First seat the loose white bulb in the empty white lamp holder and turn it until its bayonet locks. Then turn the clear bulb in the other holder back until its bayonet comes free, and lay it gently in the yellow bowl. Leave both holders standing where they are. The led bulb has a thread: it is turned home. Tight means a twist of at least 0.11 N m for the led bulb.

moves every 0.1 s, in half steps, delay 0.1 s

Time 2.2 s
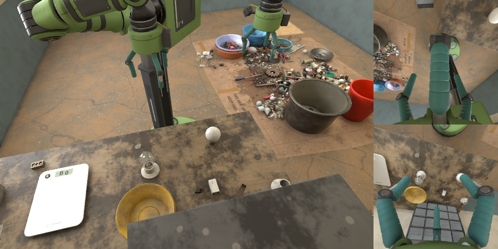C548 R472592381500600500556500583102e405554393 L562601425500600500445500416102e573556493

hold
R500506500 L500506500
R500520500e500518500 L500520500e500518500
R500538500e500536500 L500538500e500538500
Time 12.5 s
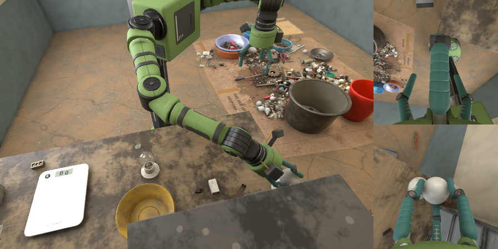C548 R570649326574564480562423483051e469601373 L561616426500600500445500416102e573571493

R490538503504550505500e497460493
R492538504504550505500
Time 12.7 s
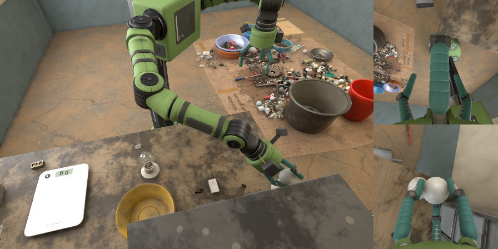C548 R570649326570564467558423473051e468597372 L561616426500600500445500416102e573571493

R492538504504552505500
R492538504504558505500
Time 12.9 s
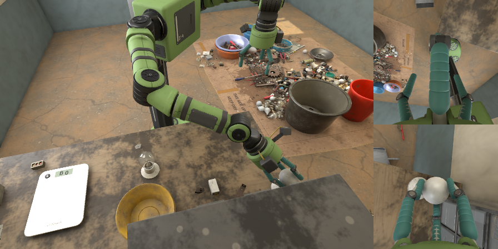C548 R570649326566564460555423468051e469595372 L561616426500600500445500416102e573572493

R493538503505564503500
R494538501505570503500
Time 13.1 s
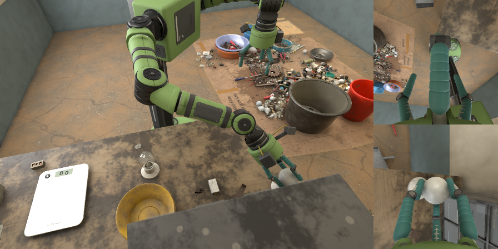C548 R570649327556564447547423457051e471595373 L561616426500600500445500416102e573572493

R494538501507574505500
R496540499507574505500
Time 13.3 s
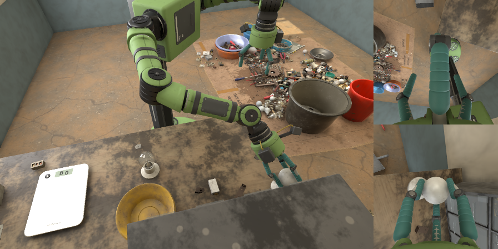C548 R570649327548564440540423450051e476596374 L561616426500600500445500416102e573572493

R497542500508574503500
R497542500508574503500
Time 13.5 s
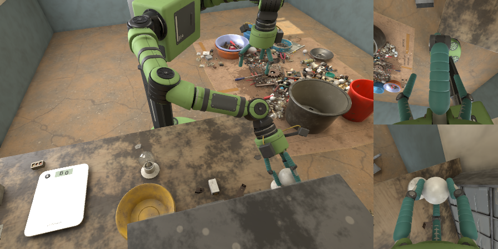C548 R570649327535564431529423443051e483597376 L561616426500600500445500416102e573572493

R497542500508574503500
R499544502509568501500
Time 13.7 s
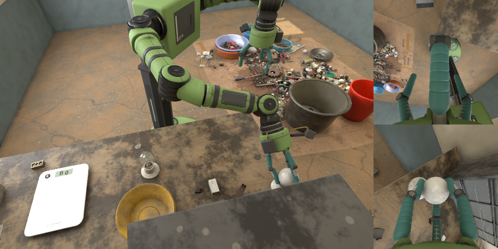C548 R570649327521564426518423439051e491598380 L561616426500600500445500416102e573572493

R500546500509562501500
R500546500510552500500
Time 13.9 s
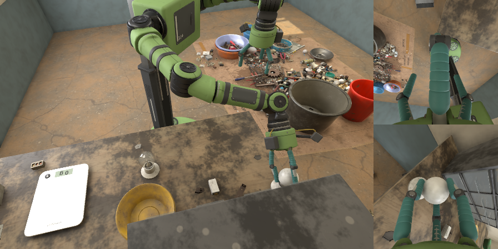C548 R570649327508564424506423436051e499599386 L561616426500600500445500416102e573572493

R502544501509544501500
R500530503503530500500
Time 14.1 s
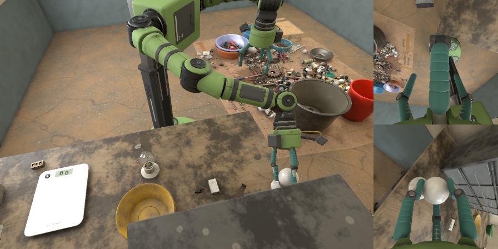C548 R570649326499565424498424435051e507600392 L561616426500600500445500416102e573572493

R500514503496518502500
R499510502494508501500
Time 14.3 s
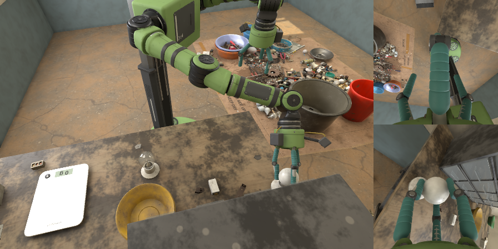C548 R570648327493564423494423436051e511601396 L561616426500600500445500416102e573572493

hold
hold
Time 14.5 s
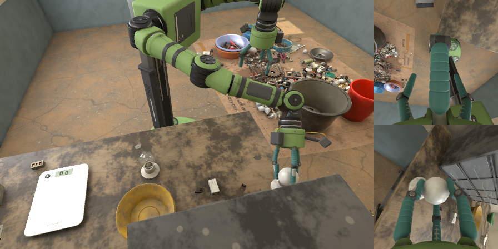C548 R570648327492563423494423437051e510600396 L561616425500600500445500416102e573572493

hold
hold
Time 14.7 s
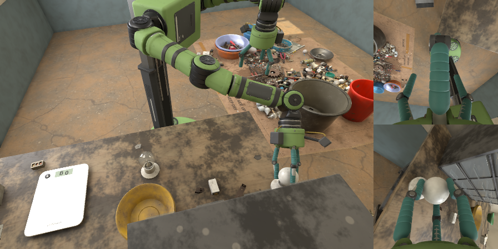C548 R570648327492563423493422438051e510600396 L561616425500600500445500416102e573572493

hold
R500512497500500500517
hold
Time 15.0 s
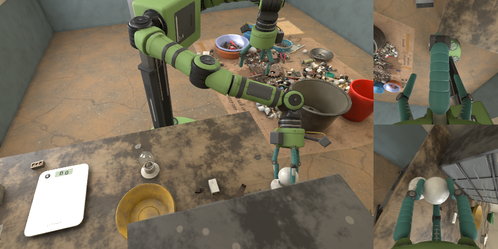C548 R570648327492563423493422437052e510600396 L561616425500600500445500416102e573572493

hold
hold
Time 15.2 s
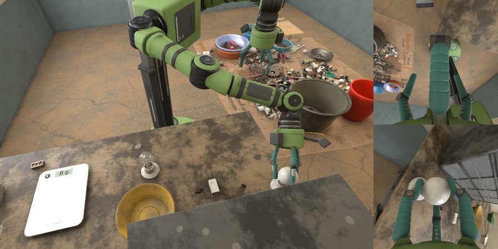C548 R570650327492563423493422437069e510601396 L562616425500600500445500416102e573572493

R500488507
R500472514
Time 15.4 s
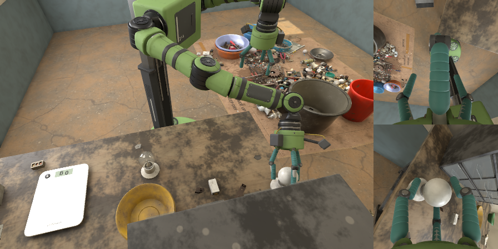C548 R570650327492563423493422437068e510601396 L562616425500600500445500416102e573572493

R496450527
R488428541
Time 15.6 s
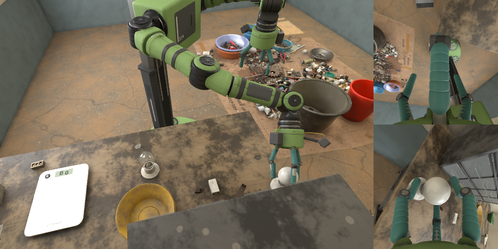C548 R570648328492563423493422438069e508599394 L562616425500600500445500416102e573572493

R469410554
R445398564500502500500
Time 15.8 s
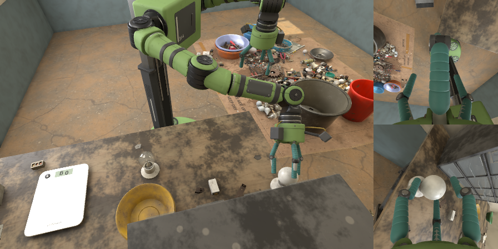C548 R569642331493563422493422438069e504595389 L562616425500600500445500416102e573572493

R415398567503508500500
R387406565506518499500e409436442
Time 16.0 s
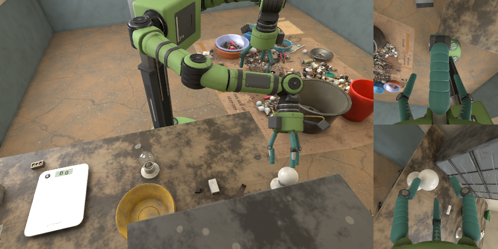C548 R565634336493563422493422438068e498590384 L562616425500600500445500416102e573572493

R364422560508528499500e407428451
R345440552510538497500e407416461
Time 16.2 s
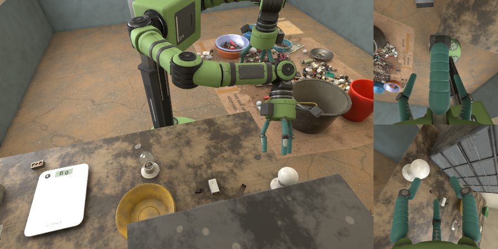C548 R557627341490564424490423437068e490585380 L562616425500600500445500416102e573572493

R334460546511546498500e403414470
R326476538511552498500e402416479
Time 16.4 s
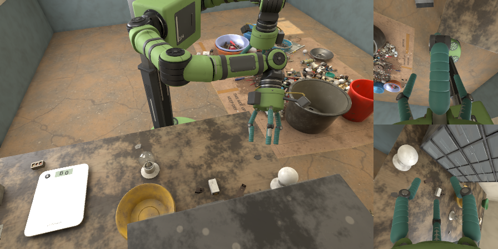C548 R545622346484566426483425437068e483578377 L562616425500600500445500416102e573572493

R322492533511554498500e402424486
R321506527508556499500e396446487
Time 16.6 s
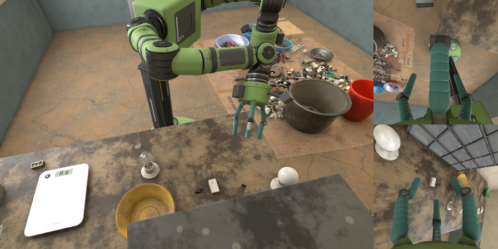C548 R528620349473568432471427438068e475572375 L562616425500600500445500416102e573572493

R320516521508558499500e394476486
R322526515507560500500e393504485
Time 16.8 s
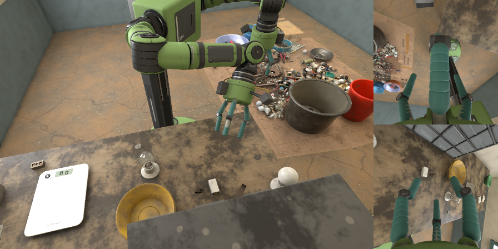C548 R514621351464570438462428442068e467569374 L562616425500600500445500416102e573572493

R324536512506562502500e390514488
R329548508502562504500e397520493
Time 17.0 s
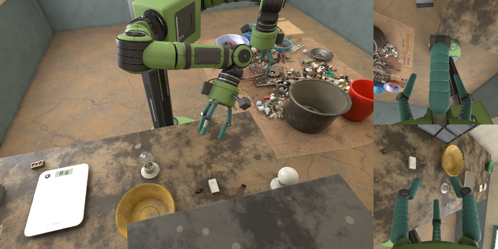C548 R504622352457571444455429446068e458570373 L562616425500600500445500416102e573572493

R337560504501558506500e404526497
R355568500498554506500e417532500
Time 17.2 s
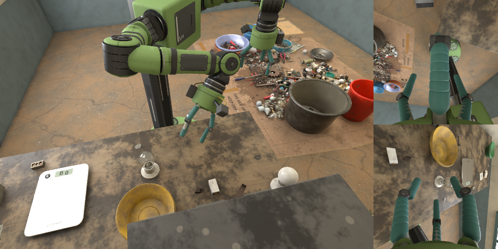C548 R490626352448571452447429453068e450571373 L562616425500600500445500416102e573572493

R379570497498546506500
R411568493499534504500
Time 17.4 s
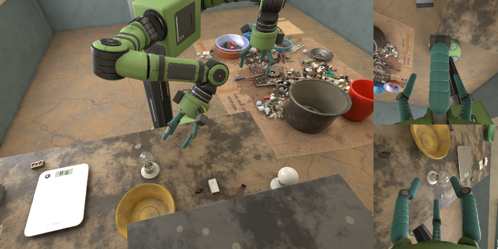C548 R479631352441570460442428461068e444574373 L562616425500600500445500416102e573572493

R441556493499522504500
R469536495
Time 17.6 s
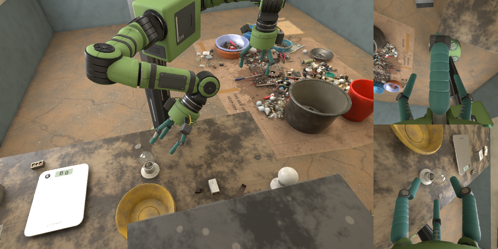C548 R472637352436569465439427467068e441577373 L562616425500600500445500416102e573572493

R487518498
hold
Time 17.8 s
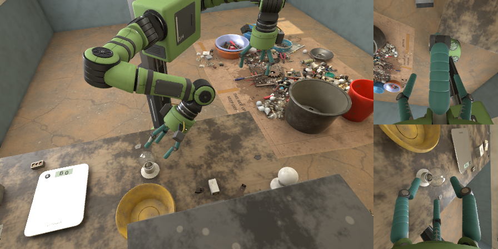C548 R469640351435568467439427469069e440578373 L562616425500600500445500416102e573572493

hold
hold
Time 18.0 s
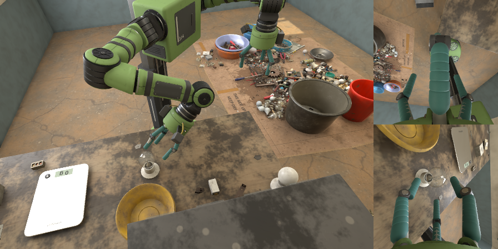C548 R469640351435568467439427469069e440578373 L562616425500600500445500416102e573572493

R489512492500500500510
R476524485
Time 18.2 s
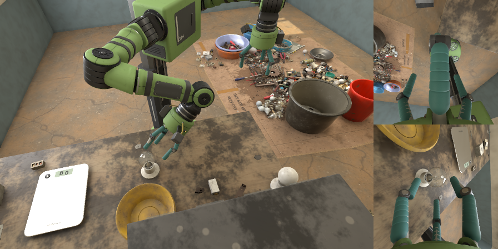C548 R469640351435568467439427469074e440578373 L562616425500600500445500416102e573572493

R461538479e463536503
R455546477e457544506
